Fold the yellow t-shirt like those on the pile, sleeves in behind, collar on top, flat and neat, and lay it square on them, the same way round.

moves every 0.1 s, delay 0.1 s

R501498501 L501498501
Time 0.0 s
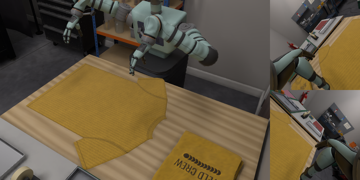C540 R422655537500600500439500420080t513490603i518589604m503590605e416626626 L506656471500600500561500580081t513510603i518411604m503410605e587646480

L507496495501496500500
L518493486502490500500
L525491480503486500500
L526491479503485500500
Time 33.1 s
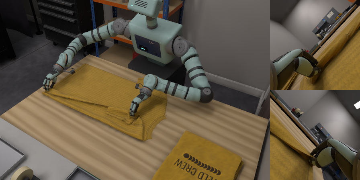C540 R378725514473585455457448427011t513527604i518551606m502551605e410705625 L501725465473585455545552573012t513472604i518449605m503446606e596708483

R502496502t500496500i500504500 L502497501t500504500i500495500m500498500
L501497501
R501497502i500499500 L501497502t500499500
R501497502t500501500i500499500 L502497502
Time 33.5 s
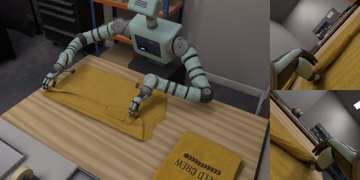C540 R378724515473585455457448427031t513517604i517562605m503561605e410704625 L501724465473585455545552573031t512483605i518439605m503439605e596707483

L502497501
R502497501 L501497501
R501497501 L501497501
hold
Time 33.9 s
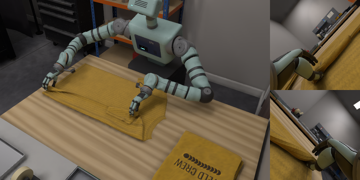C540 R378724515473585455457448427030t513518604i517561605m503561605e410704626 L501724465473585455545552573030t512482605i518439605m503439605e596707483

R501498501
hold
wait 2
R502500502506501496500 L503498504502499499500
R503501503512501492500 L505497507504499498500
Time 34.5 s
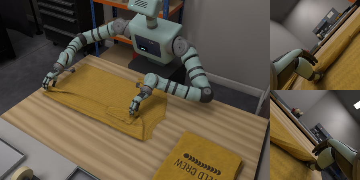C540 R378723515473585455457448427030t513518604i517561605m503561605e410704626 L501723465473585455545552573030t512482605i518439605m503439605e596707483

R504500503514500491500 L505496508506500497500
R505500504514500491500 L505495507507500496500
R506500505514500491500 L505493507507500495500
R506500507514500491500 L505491507507500495500
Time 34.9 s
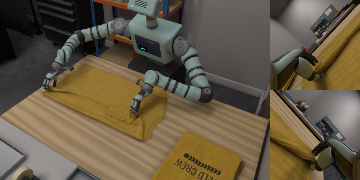C540 R380725517484595473451469419030t513518604i517561605m503561605e408696622 L503723468477590463546544577030t512482605i518439605m503439605e595707483

R507499509513500491500 L504490506507500495500
R509498510512500492500 L503488504508500495500
R510499512510500494500 L503486504508500495500
R510499514507500496500 L502484503507500495500
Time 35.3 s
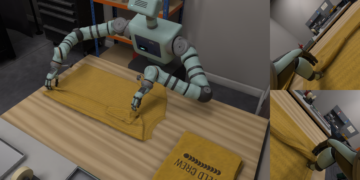C540 R383726521496600493448492415030t513518604i517561605m503561605e407691618 L505719471484595474549531582030t512482605i518439605m503439605e593703481

R511499516 L501483502507500495500
R511498518501500499500 L501482501508500495500
R512498518 L501481500507500495500
R512498517 L500481500507500496500
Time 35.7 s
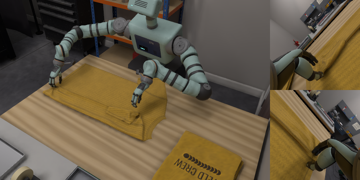C540 R387726528499600500448499414030t513518604i517561605m503561605e406688623 L505713472491598485551518584030t512482605i518439605m503439605e590696478

R512497517 L500481500506500496500
R512496518 L501480499505500496500
R512491518 L500480500506500496500
R512485517 L500481500505500497500
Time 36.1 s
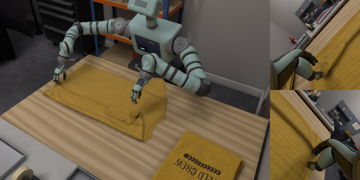C540 R392725536499600500448499414030t513518604i517561605m503561605e406685631 L505705472497600494552506585030t512482605i518439605m503439605e587688475

R511476516 L501482500503500499500
R510468516 L501482500
R510462514 L501483501
R509460512 L501485501
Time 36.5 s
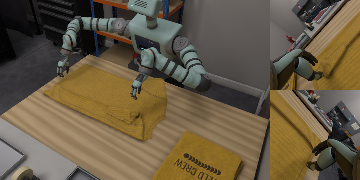C540 R396716543499600500448499414030t513518604i517561605m503561605e407677639 L505697472500600500552500586030t512482605i518439605m503439605e585680474

R506461509 L501487500
R504466506 L501488500
R503479504 L501492501
hold
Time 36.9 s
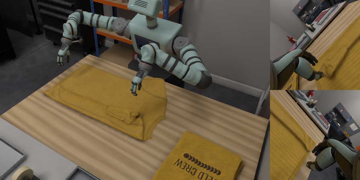C540 R399700547500600500448499414030t513518604i517561605m503561605e409668642 L505692472499600500552500586030t512482605i518439605m503439605e585676474

hold
hold
L501498500
L500498499 B498500500
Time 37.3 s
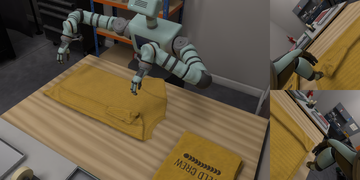C540 R399699548500600500448500414030t513518604i517561605m503561605e409667642 L505691472499600500552500586030t512482605i518439605m503439605e585676474

L499499498 B497500500
L498498497 B495500500
L497498496 B493500500
L496498495 B491500500
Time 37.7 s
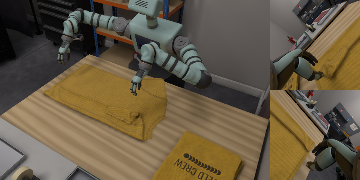C540 R400699549500600500448500414030t513518604i517561605m503561605e410667643 L505691472499600500552500586030t512482605i518439605m503439605e585676475

L495498494e490508500 B490500500
L494499492e489509500 B489500500
L493499491e489507500 B488500500
L493499491e489507500 B487500500
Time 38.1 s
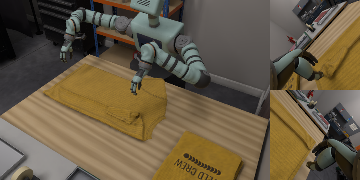C540 R403699553500600500448500414030t513518604i517561605m503561605e412667646 L505691472500600500552500586030t512482605i518439605m503439605e584678478

L493498490e489507500 B486500500
L492498489e488507500 B485500500
L491498489e487506501 B484500500
L491498489e487506501 B484500500
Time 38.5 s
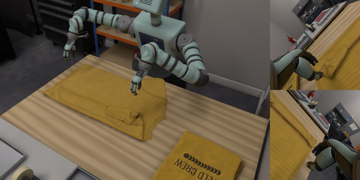C540 R407699558500600500448500414030t513518604i517561605m503561605e416667651 L505691472500600500552500586030t512482605i518439605m503439605e584680483

L492499489e487506501 B484500500
L491500489e487507501 B484500500
L491498488e487505501 B484500500
L491498489e487504502 B485500500
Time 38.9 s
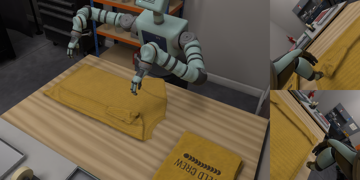C540 R411699564500600500448500414030t513518604i517561605m503561605e420667657 L505691472500600500552500586030t512482605i518439605m503439605e584682489

L492498490e487504502 B485500500
L493498490 B486500500
L493499491 B487500501
L493498492 B488500501
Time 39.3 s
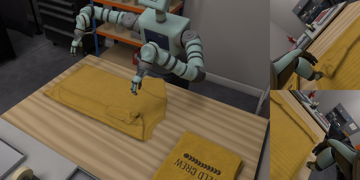C540 R415699569500600500448500414030t513518604i517561605m503561605e424667662 L505691472500600500552500586030t512482605i518439605m503439605e583683494

L495499492 B489500500
L496499494 B490500499
L496498495 B492500500
L497498496 B493500500
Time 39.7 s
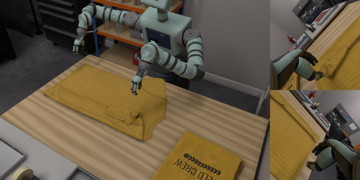C540 R418699572500600500448500414030t513518604i517561605m503561605e427667666 L505691472500600500552500586030t512482605i518439605m503439605e583683499

L498499496 B495500500
L499499498 B497500500
hold
hold
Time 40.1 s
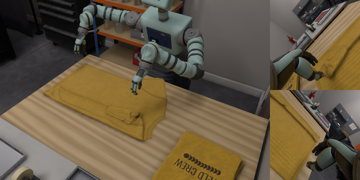C540 R419699574500600500448500414030t513518604i517561605m503561605e429667668 L505691472499600500552500586030t512482605i518439605m503439605e583683501

L498502497t500498500m500501500
L496506493t500493500i500506500m500507500
L494510490t500489500i500511500m500512500
L493511489t500495500i500510500m500505500
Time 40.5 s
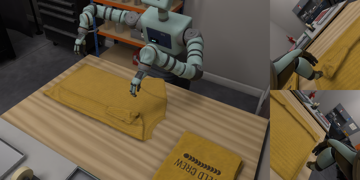C540 R419699574500600500448500414030t513518604i517561605m503561605e429667668 L504693470500600500552500586023t513478605i518442605m503443606e582684501

L492513488t500495500i500505500m500506500
L491515487t500497499m500502499
L491517487t501489496i500505498m500505498
L492518487t500498499i500501499m500501499
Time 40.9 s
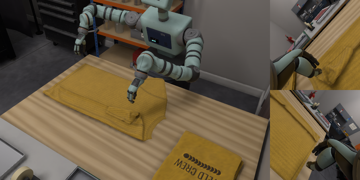C540 R419699574500600500448500414030t513518604i517561605m503561605e429667668 L500700464500600500552500586009t513471604i518450605m503450605e578687502

L492520488t501493498i500505498m500503499
L493520489t501489496i499508498m500504499
L494520491t502485494i499509497m500505498
L495520492t499507503i500496502m500498502
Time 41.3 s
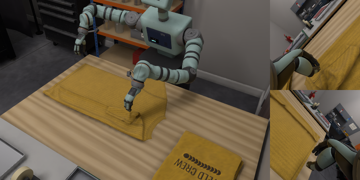C540 R419699574500600500448500414030t513518604i517561605m503561605e429667668 L496710458500600500552500586000t513463601i517455604m503454603e574690504

L496519494m500496502
L498518495500500500500t500508503
L499515497
L500512499
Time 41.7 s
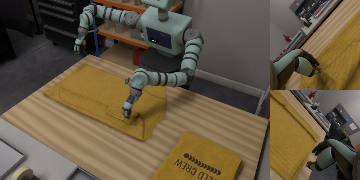C540 R419699574500600500448500414030t513518604i517561605m503561605e429667668 L494719455500600500552500586006t513470605i517451605m503451605e572693505

L501506500
L501501501
hold
hold
hold
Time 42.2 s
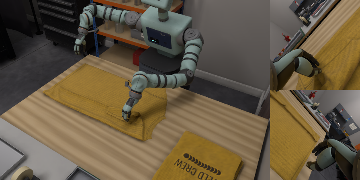C540 R419699574500600500448500414030t513518604i517561605m503561605e429667668 L494722455500600500552500586007t513470605i517451605m503451605e572695505

hold
hold
L503498501
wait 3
L501503501
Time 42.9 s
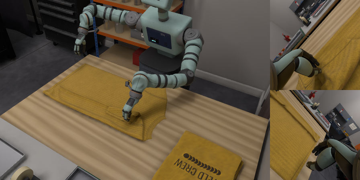C540 R419699574500600500448500414030t513518604i517561605m503561605e429667668 L494722455500600500552500586007t513470605i517451605m503451605e573695505

L501507502
L502508502
L502506501
L502504501
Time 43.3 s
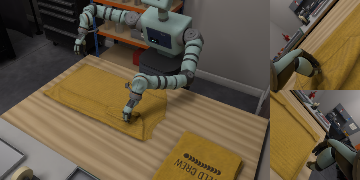C540 R419699574500600500448500414030t513518604i517561605m503561605e429667668 L494725455500600500552500586007t513470605i517451605m503451605e573697506

L502503502
L502502502
L502500501
hold
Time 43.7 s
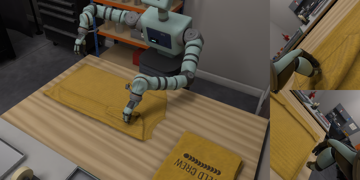C540 R419699574500600500448500414030t513518604i517561605m503561605e429667668 L494727456500600500552500586007t513470605i517451605m503451605e574698506

hold
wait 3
L503498503
L505498506
L506499508
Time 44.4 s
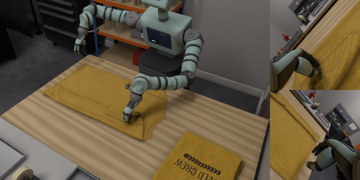C540 R419699574500600500448500414030t513518604i517561605m503561605e429667668 L495727456500600500552500586007t513470605i517451605m503451605e574698506

L506499509
L507499509
L507498509
L507498509
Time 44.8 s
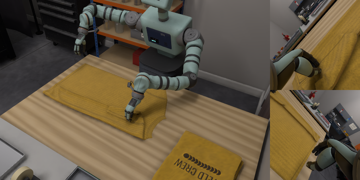C540 R419699574500600500448500414030t513518604i517561605m503561605e429667668 L497727460500600500552500586007t513470605i517451605m503451605e577700506

L507499509
L507499509
L506498509
L506498509
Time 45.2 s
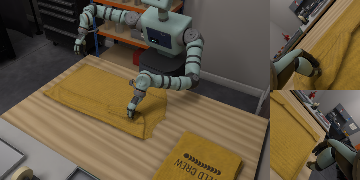C540 R419699574500600500448500414030t513518604i517561605m503561605e429667668 L499727464500600500552500586007t513470605i517451605m503451605e581702505

L507499509
L507499509
L506499508
L504498505
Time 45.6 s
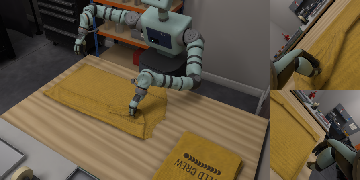C540 R419699574500600500448500414030t513518604i517561605m503561605e429667668 L502727468500600500552500586007t513470605i517451605m503451605e584703505

hold
hold
hold
L502498502
L503497504
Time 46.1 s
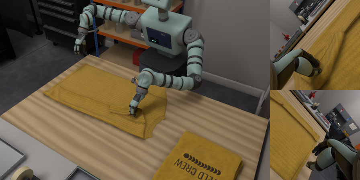C540 R419699574500600500448500414030t513518604i517561605m503561605e429667668 L502727469500600500552500586007t513470605i517451605m503451605e585703505

L504497507
L505497509
L506498510
L506499511
